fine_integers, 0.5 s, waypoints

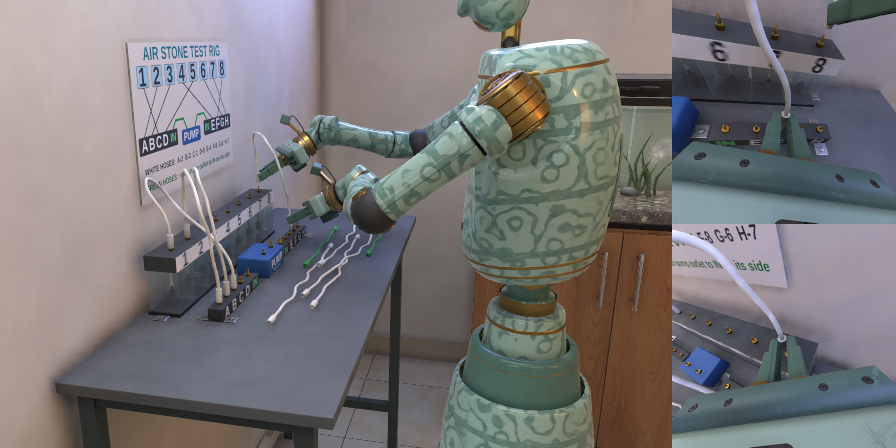R 677 -131 966, 71 48 -51, 56 -83 0, 10. L 574 -68 872, 85 -18 -50, -20 -98 0, 10. Base. Camera 117 1405 1304, 22 -93 -28, -97 -23 0
67676,-13067,96597,-23953,-7242,-13624,995,57359,-6787,87191,26152,-2670,15180,999,0,0,0

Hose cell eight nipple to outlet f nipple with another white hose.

67743,-13010,95796,-23955,-7246,-13627,0,57480,-6693,86455,26162,-2673,15173,22,1,-7,0
